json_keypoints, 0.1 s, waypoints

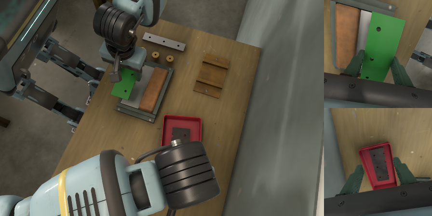R 622 -253 159, 0 0 -100, -97 -24 -1, 63. L 394 -7 79, -1 -1 -100, -100 0 1, 54. Base. Camera 597 -279 663, -12 32 -94, 94 33 0
{"right": {"points": [621.4, -252.8, 279.1, 662.1, -242.8, 159.3, 581.9, -262.6, 158.9]}, "left": {"points": [394.6, -6.3, 198.7, 356.8, -7.0, 78.9, 430.9, -6.7, 78.5]}, "base": [0.0, 0.0, 0.000]}

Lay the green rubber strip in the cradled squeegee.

{"right": {"points": [621.4, -253.1, 278.7, 661.9, -242.7, 158.8, 581.7, -262.5, 158.5]}, "left": {"points": [394.3, -6.3, 194.6, 357.3, -6.5, 74.6, 431.0, -6.2, 74.5]}, "base": [0.4, -0.2, 0.001]}
